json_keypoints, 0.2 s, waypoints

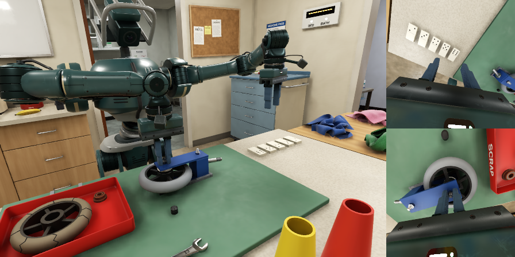R 461 -34 97, 0 0 -100, -12 -99 0, 12. L 459 386 194, 1 0 -100, 27 -96 0, 53. Base. Camera 970 -215 360, -83 46 -31, 49 87 -5
{"right": {"points": [461.7, -33.7, 217.3, 463.3, -17.9, 97.3, 459.4, -49.8, 97.3]}, "left": {"points": [457.4, 385.2, 314.4, 468.3, 350.6, 194.4, 448.7, 420.5, 194.5]}, "base": [0.0, 0.0, 0.000]}

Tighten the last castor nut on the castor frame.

{"right": {"points": [461.4, -32.8, 217.4, 466.9, -24.5, 97.4, 455.1, -41.0, 97.5]}, "left": {"points": [457.3, 385.6, 314.4, 468.2, 350.9, 194.4, 448.6, 420.8, 194.4]}, "base": [0.0, -0.1, 0.000]}
